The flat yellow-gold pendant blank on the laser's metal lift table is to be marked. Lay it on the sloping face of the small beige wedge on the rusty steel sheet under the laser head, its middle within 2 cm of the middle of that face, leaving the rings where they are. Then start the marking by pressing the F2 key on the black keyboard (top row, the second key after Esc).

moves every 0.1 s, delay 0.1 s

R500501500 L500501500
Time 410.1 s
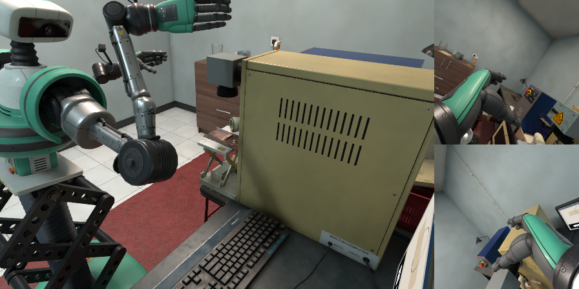C530 R493513440564513576577477440096t515488623i521606624m504606625r487607622l472604602e462581369 L441561521598512483480537409096t515512623i521394624m504394625r487393622l472396602e332628520

Rm500498500
Ri498500500m500481499r500489501l500498501
Ri496500500m500456485r500458494l502476507
Ri495500500m502444462r502436467l506446496
Ri496500500m502457456r503447447l507438468
Rm502480467r502475452l504460454
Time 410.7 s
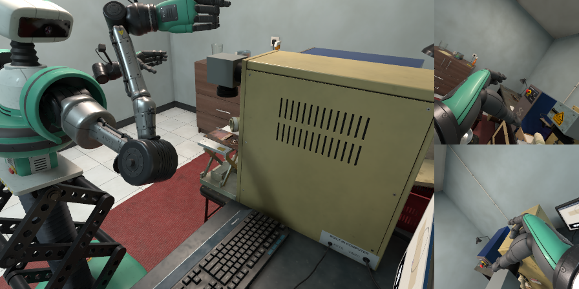C530 R493513440564513576577477440077t515488623i517605624m505554601r488552605l476565606e463581369 L441561521598512483480537409096t515512623i521394624m504394625r487393622l472396602e332628520

Rm501495486
Rm500499493l501500485
Ri500497501m500500495r500500498l501500494
R499502500498499500500t500506501i500489501l501500496
R498504501496497501500t500511502i500484500
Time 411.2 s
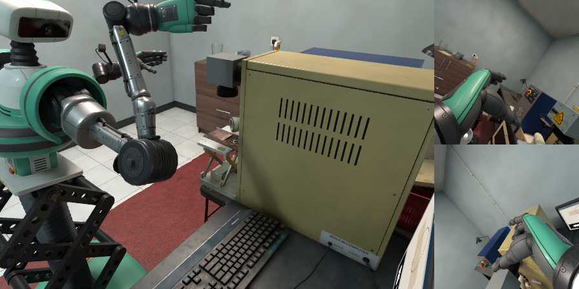C530 R493513440563513576577476440071t515488623i515604624m506543575r490540567l479539562e463581369 L441561521598512483480537409096t515512623i521394624m504394625r487393622l472396602e332628520

R497506502492493502500t500512501i500486496
R497509503488490503500t500511499i500488488
R496512504486488503500t500510494i501488484
R496514504485488503500t500511487i501489487
R496517504485487503500t501512484i501490494
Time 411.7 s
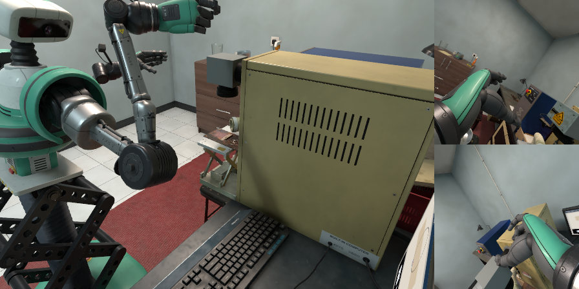C530 R491518441551530581585470457040t515506622i516579611m506543574r490540567l479539560e462583370 L442561521598512483480537409096t515512623i521394624m504394625r487393622l472396602e332628520

R496519504484487502500t501510487i501490498
R496522504484487502500t501512493i500494500
R497524503485487502500t501510498i501495500
R498527503485487501500t501511499i501496500
R498530504485487500500t500502499i501494498m500500499r500500498l500500499
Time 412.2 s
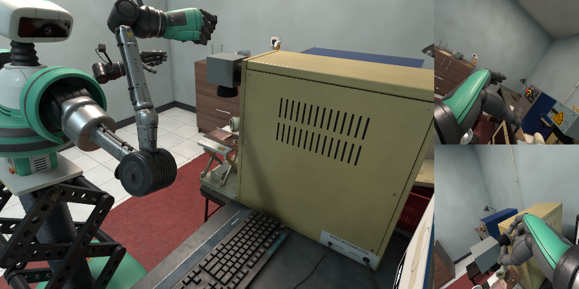C530 R488529443531553579593466486018t517523607i517568608m506543574r490540567l479539560e461588371 L441561521598512483480537409096t515512623i521394624m504394625r487393622l472396602e332628520

R499533504484487500500t499496500i500498500m500500501r500500499l501500500
R499535504484488500500t500499500m500500501l501500500
R500537504484488500500t500503500m500500501r500500501e491514498
R501540504484487500500e489515497
R503542504484487499500t500503499i500497499
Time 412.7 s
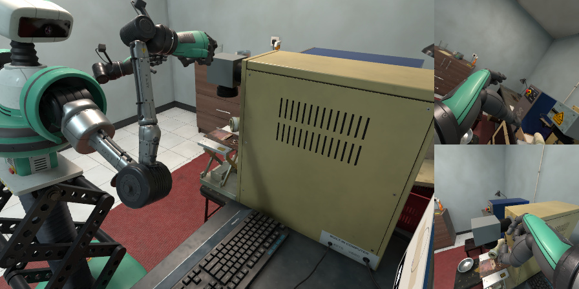C530 R487547445515573567593466517013t517526606i518565608m506543574r490540566l479539559e458597371 L442561521598512483480537409096t515512623i521394624m504394625r487393622l472396602e332628520

R504543504485488499500t501509496i502490495m500500497r500501498l500500498
R505544504485488498500t501501500i500500499m500501500r500501500l499500500
R505546504484488498500t500500501i499503501m500500501
R507546505484488498500m500500502r500500501l500500501
R508546505485489498500
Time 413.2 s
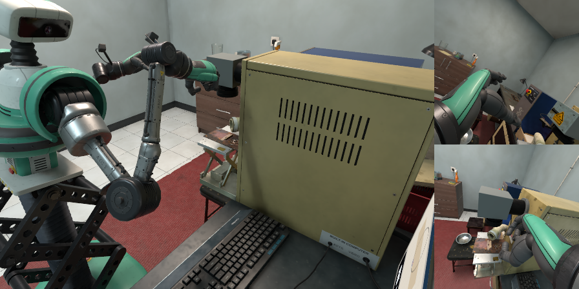C530 R489570446504588547585472545009t518530606i518564607m506543574r490541566l478539559e451606371 L442561521598512483480537409096t515512623i521394624m504394625r487393622l472396602e332628519

R510547505485489498500
R511548505484488498500
R513548506484488498500e496495491
R514547507485488498500e499491491
R515546508485488498500
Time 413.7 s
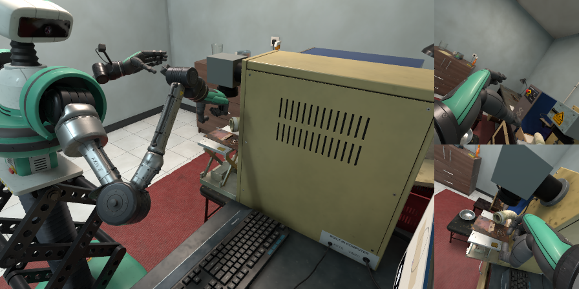C530 R494594448500598522572485568010t517529606i517565608m506543575r490540566l478539559e446608368 L442561521598512483480537409096t515512623i521394624m504394625r487393622l472396602e332628520

R516543508485488498500
R515536506488490499500
R511526504492493499500
R506514502495497499500
R502505501498499499500 L499501500
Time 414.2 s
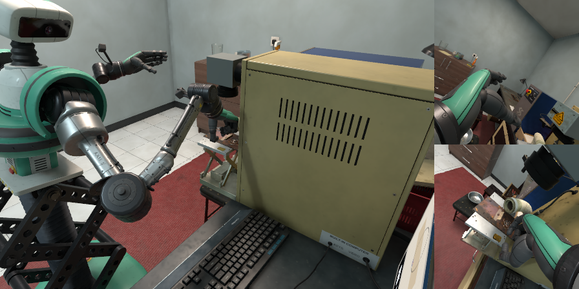C530 R501611450499600501559500581010t517529606i517565608m506543575r490540566l478539559e449602366 L442561521598512483480537409096t515512623i521394624m504394625r487393622l472396602e332628520

hold
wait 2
Rt500499500
R499501500501503500500t499493501i499506500
R498502501502507500500t499491501i499508500
R497502501504512501500
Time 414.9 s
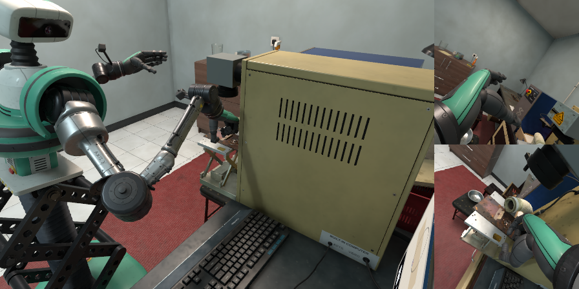C530 R501612450500600501561499580015t517526607i517568608m506543575r490540566l478539559e449602366 L441561521598512483480537409096t515512623i521394624m504394625r487393622l472396602e332628520

R497503501505515501500t500497499
R496503501505518501500
R496503502505518501500
R496503502505519501500
R496503502505519501500
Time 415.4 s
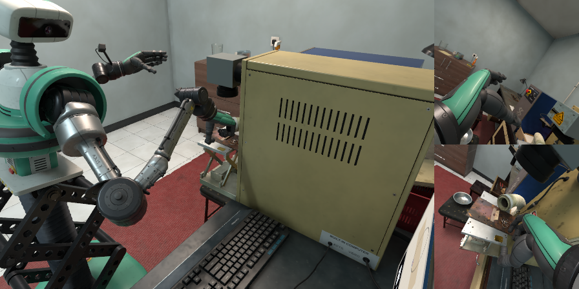C530 R499613451500600508579495562023t517521606i516573608m506543575r490540566l478539559e446606366 L441561521598512483480537409096t515512623i521394624m504394625r487393622l472396602e332628520

R496503501505518501500
R497502501505518500500
R497503501505518500500
R497503502505518501500e502500501
R497503502506518501500
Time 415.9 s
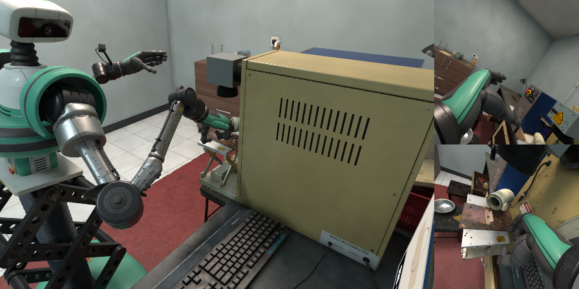C530 R498613452503599517594492532023t517521606i516573608m506543575r490540566l478539559e444608366 L441561521598512483480537409096t515512623i521394624m504394625r487393622l472396602e332628520

R498503501505519501500
R498503501505519501500
R498503501505518501500
R499503501505518501500
R499503501505518501500
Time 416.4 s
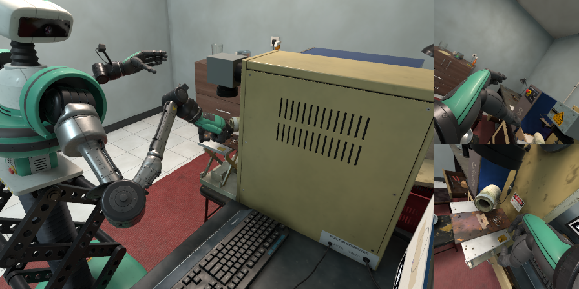C530 R497614453508597525600492500023t517521606i516573608m506543575r490540566l478539559e446609368 L441561521598512483480537409096t515512623i521394624m504394625r487393622l472396602e332628520

R499503501505519501500
R499503501505519501500e511498509
R499503501505518501500
R499503501505518501500
R499503501506518501500
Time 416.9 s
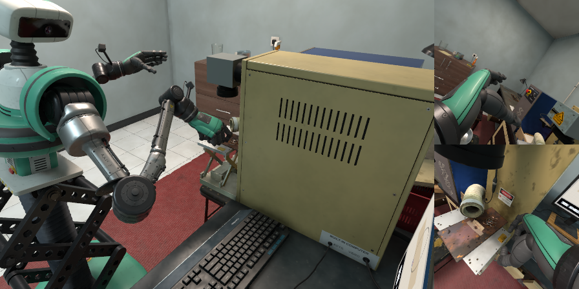C530 R497615454515594529594495467023t517521606i516573608m506543575r490540566l478539559e450609373 L441561521598512483480537409096t515512623i521394624m504394625r487393622l472396602e332628520

R499503501505518501500
R499503501504514500500e509499511
R500502501502509500500
R500501500501505500500
hold
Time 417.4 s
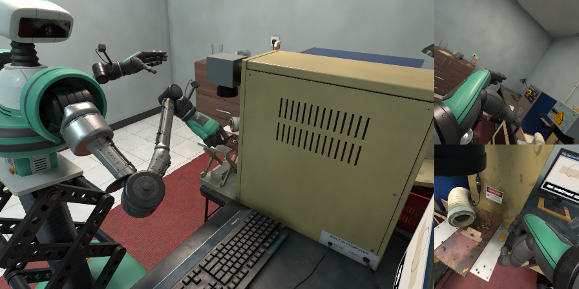C530 R497616455523592532582499443023t517521606i516573608m506543575r490540566l478539559e454610378 L441561521598512483480537409096t515512623i521394624m504394625r487393622l472396602e332629520

hold
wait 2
R500502500
R500503500
hold
hold
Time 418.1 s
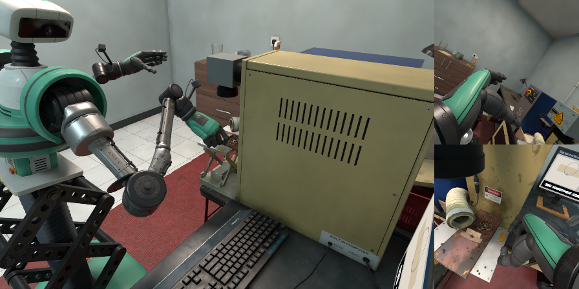C530 R497616455523592531581499442023t517521606i516573608m506543575r490540566l478539559e454610379 L441561521598512483480537409096t515512623i521394624m504394625r487393622l472396602e332629520

R499501500
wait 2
R504505500
R508509500500499500500
R511513499
R512515499
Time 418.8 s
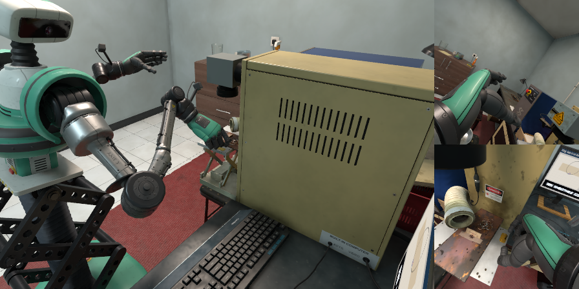C530 R498619455523592532582500442023t517521606i516573608m506543575r490540566l478539559e453610378 L441561521598512483480537409096t515512623i521394624m504394625r487393622l472396602e332629520

R509515500
R505512501
R502509500e498498497
R500507500500499500500e498498497
R500508500e499499498
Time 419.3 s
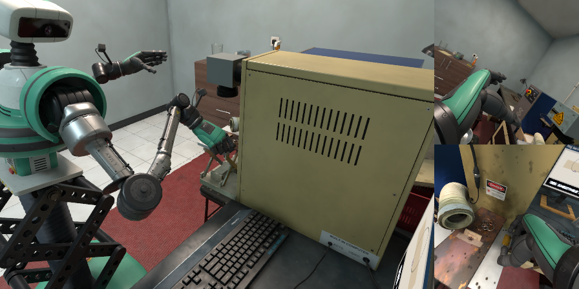C530 R502623455523592532582500443022t517521606i517573607m506543575r490540566l478539559e452611377 L441561521598511483480537409096t515512623i521394624m504394625r487393622l472396602e332628520

R500507500500500501500e500501499
hold
Rt498499502
hold
Rt499504501i500496501
hold
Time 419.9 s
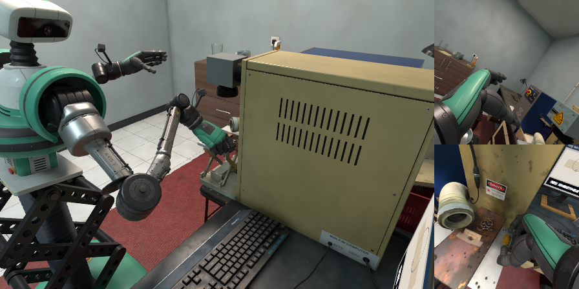C530 R502623455523592533582500443022t518521606i517572607m506543575r490540566l478539559e451611376 L441561521598511483480537409096t515512623i521394624m504394625r487393622l472396602e332628520

Ri500495501
R501507500t499504501i500495501
hold
R501507500t499502501i500495501
Rt499498500i501495500
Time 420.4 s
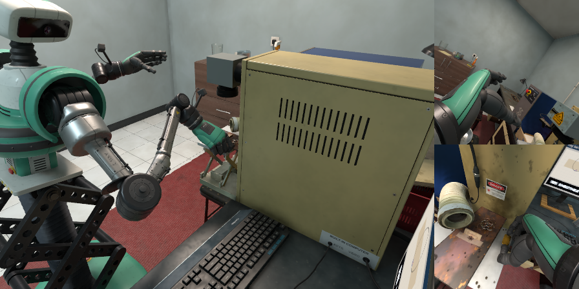C530 R501623455522592533582500443015t518524606i517565608m506543574r490540566l478539559e451611376 L441561521598511483480537409096t515512623i521394624m504394625r487393622l472396602e332628520

Ri501495500
Ri501495500
Rt499500501i499500500
Rt499504500i500499499m500500498r500500499l501500499
Rt499505500i500497499m500500497r500500497l501500497
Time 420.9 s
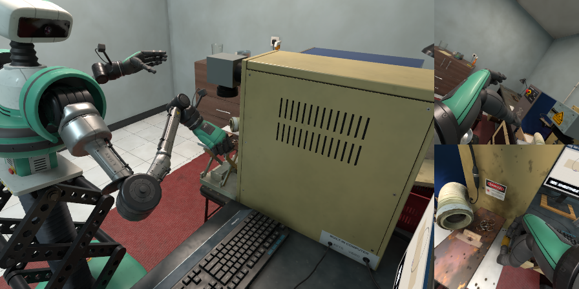C530 R502624455523592532582500443015t518523605i518563607m506543574r490540566l479539559e451611376 L441561521598511483480537409096t515512623i521394624m504394625r487393622l472396602e332628520

hold
Rm500500497r500500497
Ri501495498m500500497r500500497l501500497
hold
Rm500500497r500500497
R501506500m500500497r500500497l500500498
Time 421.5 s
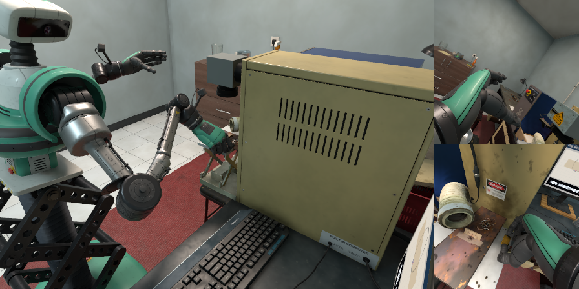C530 R501624455523592533582500443014t519525606i518564608m506543569r490540561l479539555e451611376 L441561521598511483480537409096t515512623i521394624m504394625r487393622l472396602e332628520

R500503501499500500500
R498499501499500499500t498502499m500500497r500501497l500501498
R495493503498501498500
R492489505498501497500m500501497
R490490509497502496500t499500499i500496498m500501499r499502500l500501500
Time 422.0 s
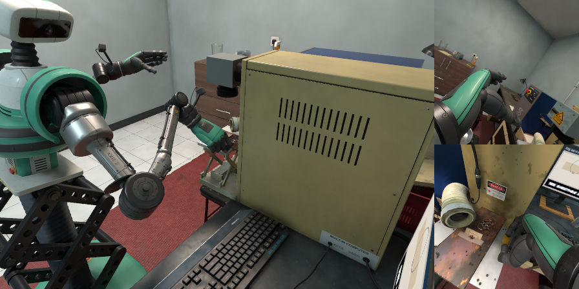C530 R500621456525592530582497442014t518525606i518564608m506544564r490541557l479540552e454610378 L442561521598512483480537409096t515512623i521394624m504394625r487393622l472396602e332628520

R486493519497501495500i500496499m500501501r499501501l500501501e526475513
R487496520496501494500m500500503r500501502l500500502e541443508
R495499514496503495500r500500502e538437507
R502502511497503497500e526454512
R504501515498502498500t500502499e519468518
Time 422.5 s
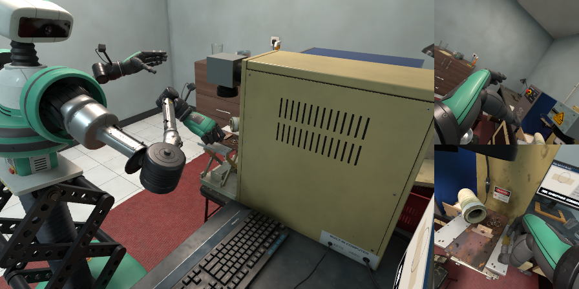C530 R496619463534591524579486440014t517524606i518563608m506544566r490542559l478540554e466594382 L441561521598512483480537409096t515512623i521394624m504394625r487393622l472396602e332628520

R506501518498501499500i501496498m500500499r500500499e516477521
R512500522499501499500t500503499i501495498r500500498l500501499e511490524
R516502525t500502499i501496498m500500498r500501498l500501498e507502525
R515505522500500500500e504507521
R511507516
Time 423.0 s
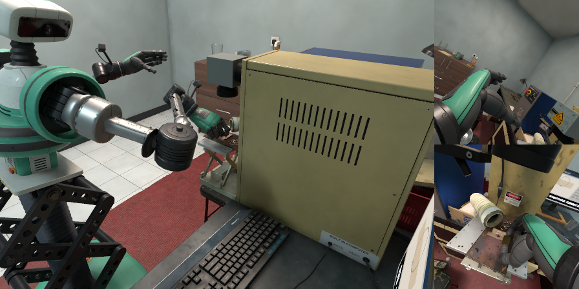C530 R501619474536591521578483439014t518525607i518564608m506544565r490542558l478541553e473585394 L441561521598512483480537409096t515512623i521394624m504394625r487393622l472396602e332628519

R506507508500500499500
R502507502t500500499i500497498m500500501l501500501
Rm500500502r500499501
Rr500499502l501499502
Rm500500502
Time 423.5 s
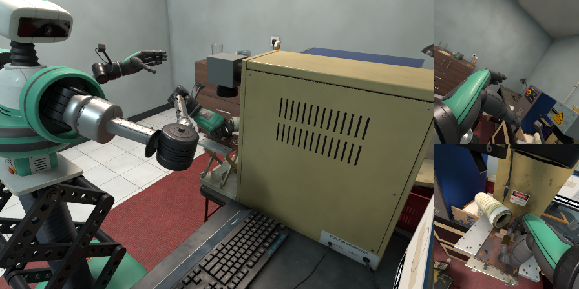C530 R504621476537591521577483439014t518525606i518564608m506544566r490542558l479541553e474588398 L441561521598512483480537409096t515512623i521394624m504394625r487393622l472396602e332628520

Rt499502500i501496499m500500501
Rt499502499m500500499
Ri501495498r500500499l500501499
Rt499502499i501496498m500500498r500500498
Rt500501500i500498499m500500501r500500499l500500499
R500502500t500499500i500501500r500500501l500499501
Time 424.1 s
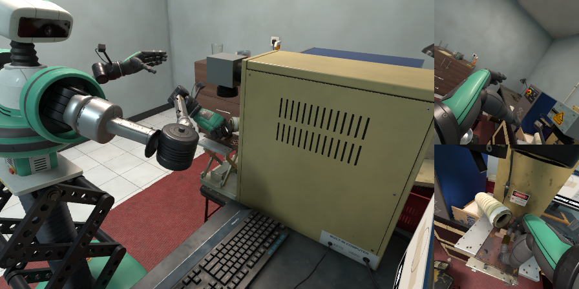C530 R504621477537591521577483439014t518525606i518564608m506544565r490542558l478541553e474588397 L441561521598512483480537409096t515512623i521394624m504394625r487393622l472396602e332628520

Rt500498500
Rt500497500i500502500
Rt499496501i499503500
Rt499494501i499505500
Rt497489503i499512499m500499504r500500502l500500502
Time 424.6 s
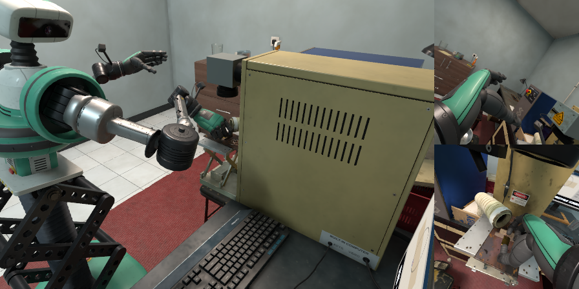C530 R504621476537591521577483439017t519523606i517566608m506544567r490542560l478540554e474588397 L441561521598512483480537409096t515512623i521394624m504394625r487393622l472396602e332628520

Rt496487503i499513499m500499505l501499503
Rt495487503i499510499m500500505l501498503
Rt495488502i499502500m500500504r500500502l501499503
Rt495490501
Rt495492500r500500502
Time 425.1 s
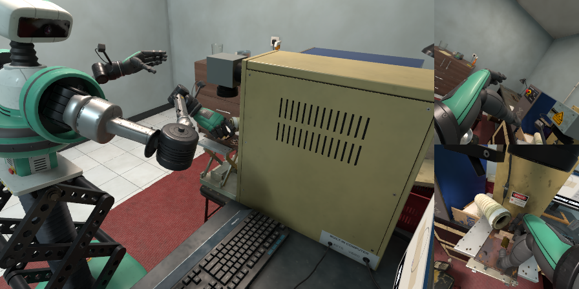C530 R504620476537590522577483439032t517514609i516579607m506544573r490542562l479538557e474587397 L441561521598512483480537409096t515512623i521394624m504394625r487393622l472396602e332628520

Rt494493500i500499500r500500502l500500501
R499506501
R499505501498499499500r500499501
Rt495495500r500499501
R498505501498500499500
R499505501498500499500t495496500r500499501
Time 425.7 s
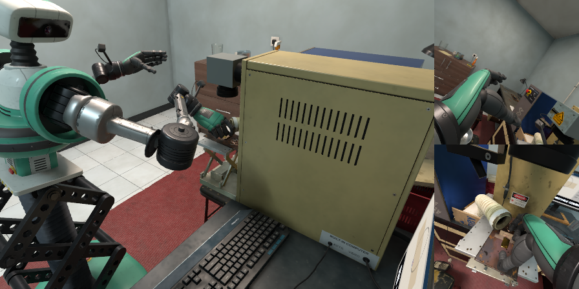C530 R504620477537590521577483439034t516512609i516577608m506543574r490541565l479539559e474587398 L441561521598512483480537409096t515512623i521394624m504394625r487393622l472396602e332628520

R499504500
R500504499t495497500
R501505498
R502506497t496498500
Rt497500500
hold
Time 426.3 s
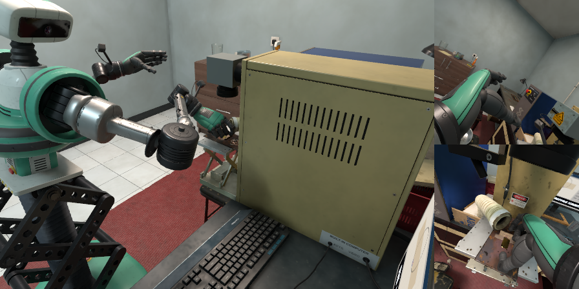C530 R504620476538590521577482439036t515510609i516577608m506543574r490540566l479539559e474587397 L441561521598512483480537409096t515512623i521394624m504394625r487393622l472396602e332628520

Rt497502500
Rt497501501
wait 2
R501503499
R500502499
R501502499
R501504499
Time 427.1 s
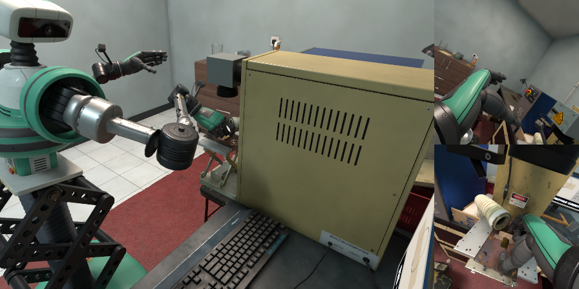C530 R504620476537591520577482439035t514511609i516577608m506543574r490540566l479539559e474587397 L441561521598512483480537409096t515512623i521394624m504394625r487393622l472396602e332628520

R502505498
R503506497
R505506496
R506506495t498500501
R508506494
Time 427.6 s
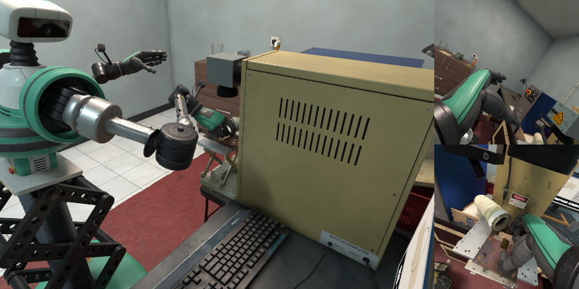C530 R505620476537590521577482439034t514511609i516577608m506543574r490540566l479539559e474587396 L441561521598511483480537409096t515512623i521394624m504394625r487393622l472396602e332628520

R508506493t499500501
R508506493
R507505494
R506505495
R505505496
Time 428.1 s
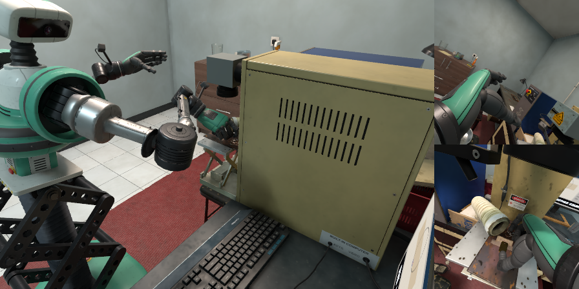C530 R508620473537590521577482439034t515511609i516577608m506543574r490540566l479539559e473585393 L441561521598512483480537409096t515512623i521394624m504394625r487393622l472396602e332628520

R504505497
R503505497
hold
hold
hold
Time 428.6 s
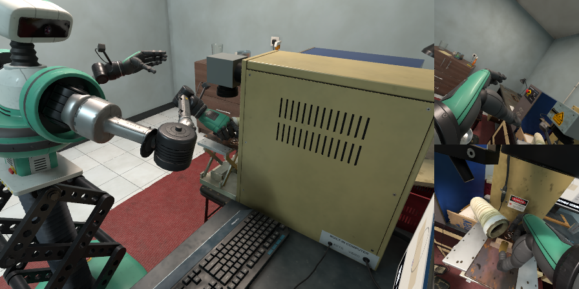C530 R509620472537590520577482439034t516511609i516577608m506543574r490540566l479539559e473585393 L441561521598511483480537409096t515512623i521394624m504394625r487393622l472396602e332628520

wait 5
R501504499t498500501
hold
hold
hold
R501503499t499500501
hold
hold
hold
Rt499499500
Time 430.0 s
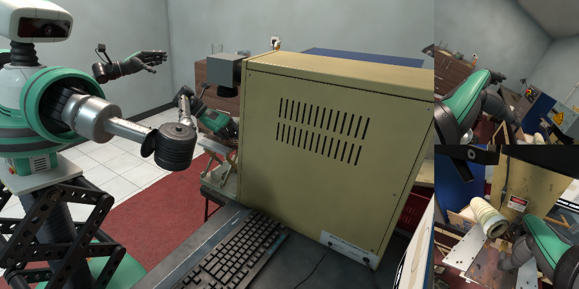C530 R509620472537590520577482439034t516511610i516577608m506543574r490540566l479539559e473585393 L441561521598512483480537409096t515512623i521394624m504394625r487393622l472396602e332628520

hold
Rt499500500
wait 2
R502503498
R503503497
R504503497
R504503497t500499500
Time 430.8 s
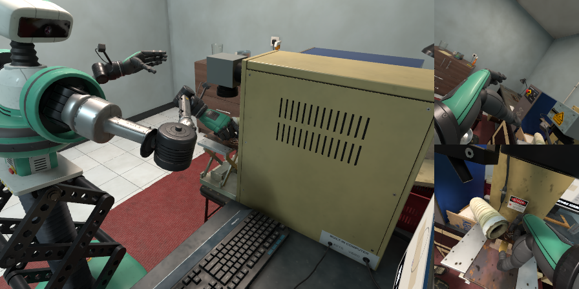C530 R510620472538590520577481439034t516511609i516577608m506543574r490540566l479539559e473585392 L441561521598512483480537409096t515512623i521394624m504394625r487393622l472396602e332628520

R503502497
R502502497
R502502498
hold
hold
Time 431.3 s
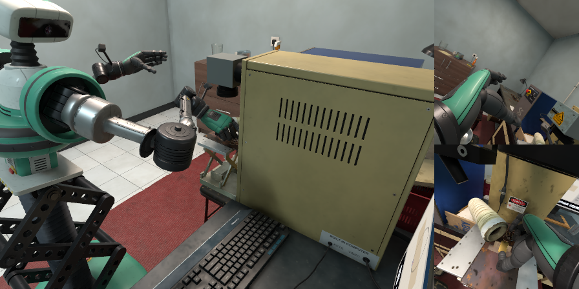C530 R511620471538591520577481439035t516510609i516577608m506543574r490540566l479539559e473584391 L441561521598512483480537409096t515512623i521394624m504394625r487393622l472396602e332628520

hold
hold
R501502499
Rt499500501
R501502499
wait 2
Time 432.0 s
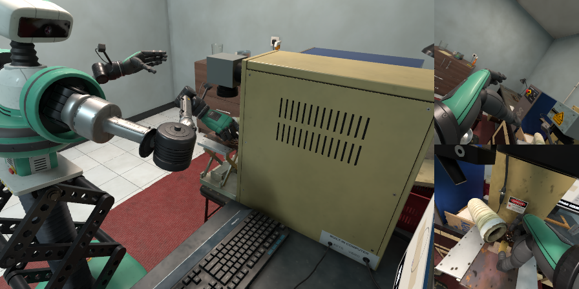C530 R511620470538590520577481439035t516510610i516577608m506543574r490540566l479539559e473584391 L441561521598512483480537409096t515512623i521394624m504394625r487393622l472396602e332628520

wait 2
R500503501
R499503501
R499502501t499500500
R498502502
R496500502
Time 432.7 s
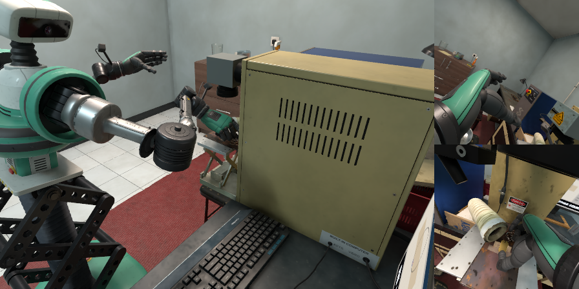C530 R511620471538591520577481439034t516511610i516577608m506543574r490540566l479539559e473584391 L441561521598512483480537409096t515512623i521394624m504394625r487393622l472396602e332628520

R492495502
R487489501
R478488496499498500500t500503498
R470490491498496501500t500505497e500488491
R466492487498495502500e500477489
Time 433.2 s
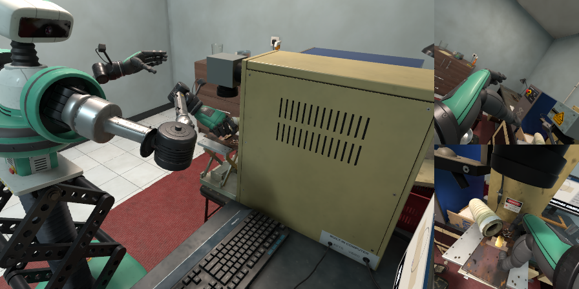C530 R504616470537591520578481441033t516512609i516577608m506543574r490540566l479539559e473584392 L441561521598512483480537409096t515512623i521394624m504394625r487393622l472396602e332628520

R467493487498496502500t500503499e501470491
R474495488498497502500e500473493
R482498492e500482496
R491500495499499501500e500489497
hold
